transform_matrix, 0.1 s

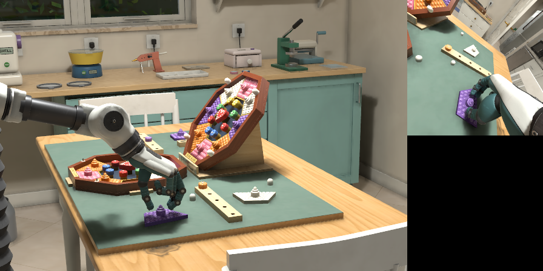R 375 -571 832, 0 0 -100, 94 -34 0, 30, tips 15 25 125, 24 69 125, 6 70 125, -9 40 66, -22 39 60. Base. Camera -226 -1871 1331, 47 85 -24, 87 -49 -2
matrix: 0.335 0.942 -0.001 0.375 0.942 -0.335 0.003 -0.571 0.003 -0.002 -1.000 0.832; gripper: 0.030; thumb: 0.015 0.025 0.125; index: 0.024 0.069 0.125; middle: 0.006 0.070 0.125; ring: -0.009 0.040 0.066; little: -0.022 0.039 0.060
base: 0.000 0.000 0.000

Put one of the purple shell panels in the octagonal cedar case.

matrix: 0.335 0.942 -0.001 0.376 0.942 -0.335 0.002 -0.571 0.001 -0.001 -1.000 0.820; gripper: 0.020; thumb: 0.015 0.031 0.125; index: 0.024 0.064 0.125; middle: 0.006 0.065 0.125; little: -0.021 0.039 0.059
